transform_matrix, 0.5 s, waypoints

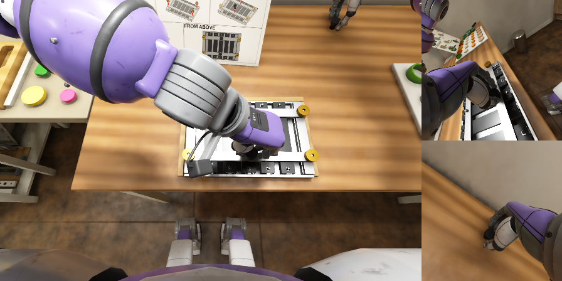R 682 -383 29, 0 0 -100, 100 0 0, 38, tips 15 20 125, 24 73 125, 6 74 126, -10 40 66. L 253 -85 59, 0 0 -100, -6 100 0, 19, tips 16 -28 124, 24 -62 125, 6 -61 125, -10 -43 56. Base. Head 0 69. Camera 131 0 435, 36 0 -93, 0 -100 0
right matrix: 0.004 1.000 0.001 0.682 1.000 -0.004 0.002 -0.383 0.002 0.001 -1.000 0.029; gripper: 0.038; thumb: 0.015 0.020 0.125; index: 0.024 0.073 0.125; middle: 0.006 0.074 0.126; ring: -0.010 0.040 0.066
left matrix: -0.998 -0.060 0.001 0.253 -0.060 0.998 0.000 -0.085 -0.001 0.000 -1.000 0.059; gripper: 0.019; thumb: 0.016 -0.028 0.124; index: 0.024 -0.062 0.125; middle: 0.006 -0.061 0.125; ring: -0.010 -0.043 0.056
base: 0.000 0.000 0.000
head: -0.001 1.200

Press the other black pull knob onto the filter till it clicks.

right matrix: 0.004 1.000 0.000 0.682 1.000 -0.004 0.002 -0.383 0.002 0.000 -1.000 0.028; gripper: 0.025; thumb: 0.015 0.028 0.124; index: 0.024 0.068 0.125; middle: 0.006 0.067 0.125
left matrix: -0.998 -0.060 0.000 0.253 -0.060 0.998 -0.002 -0.086 0.000 -0.002 -1.000 0.063; thumb: 0.016 -0.027 0.124; index: 0.024 -0.064 0.125; middle: 0.006 -0.063 0.125
